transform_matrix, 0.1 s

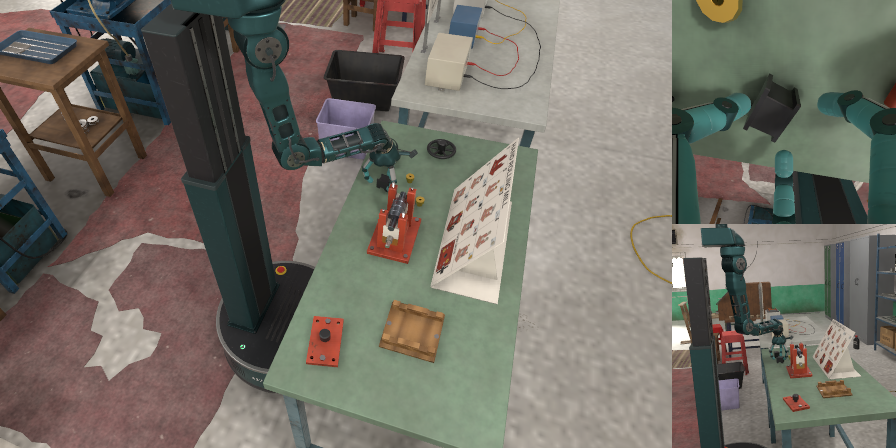R 335 267 46, 0 0 -100, -28 -96 0, 66, tips 0 -41 152, 36 21 152, -36 21 152. Base. Camera 607 -955 1233, -23 62 -75, 95 32 -2
matrix: 0.959 -0.283 -0.002 0.335 -0.283 -0.959 -0.003 0.267 -0.001 0.003 -1.000 0.046; gripper: 0.066; thumb: 0.000 -0.041 0.152; index: 0.036 0.021 0.152; middle: -0.036 0.021 0.152
base: 0.000 0.000 0.000

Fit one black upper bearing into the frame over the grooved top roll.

matrix: 0.960 -0.280 0.003 0.336 -0.280 -0.960 -0.002 0.267 0.003 0.002 -1.000 0.038; index: 0.035 0.021 0.152; middle: -0.035 0.020 0.152
